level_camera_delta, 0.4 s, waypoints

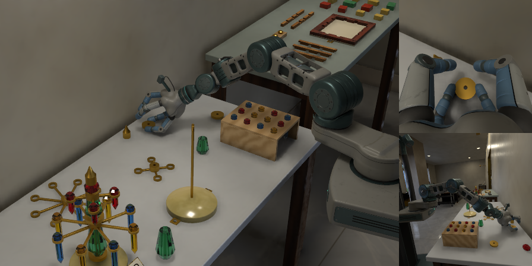R -169 1102 1856, -83 56 7, 45 58 68, 60, tips 0 -37 155, 34 0 155, 0 42 157, -41 0 157. Base. Camera 1142, 1 53 85, 100 -2 0

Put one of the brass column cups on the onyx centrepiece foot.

R500490500500500500484t500501500i497500499m500489497r511500497
